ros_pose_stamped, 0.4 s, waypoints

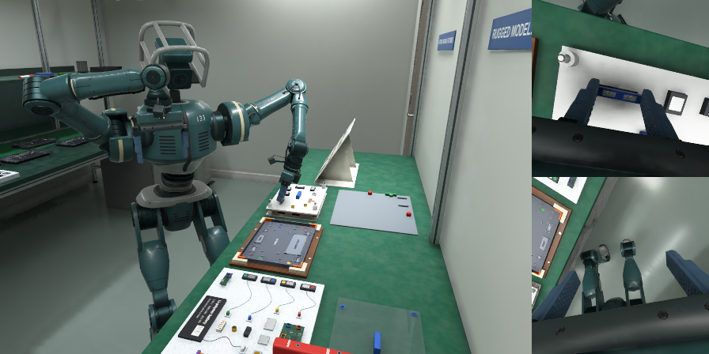R 392 -141 344, 0 0 -100, 0 -100 0, 110. L 180 364 61, -21 -21 -95, -72 70 0, 53. Base. Camera 1384 -361 616, -83 45 -32, 48 88 0
right_pose: {position: {x: 0.3921, y: -0.1406, z: 0.3442}, orientation: {x: -1.000, y: 0.000, z: 0.000, w: 0.000}}
right_gripper: {position: 0.1100}
left_pose: {position: {x: 0.1797, y: 0.3639, z: 0.0608}, orientation: {x: 0.385, y: -0.910, z: 0.058, w: 0.142}}
left_gripper: {position: 0.0528}
base: {forward: 0.0000, left: 0.0000, turn_left: 0.000}

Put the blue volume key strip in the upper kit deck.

left_pose: {position: {x: 0.1811, y: 0.3632, z: 0.0545}, orientation: {x: 0.384, y: -0.910, z: 0.062, w: 0.143}}
left_gripper: {position: 0.0428}
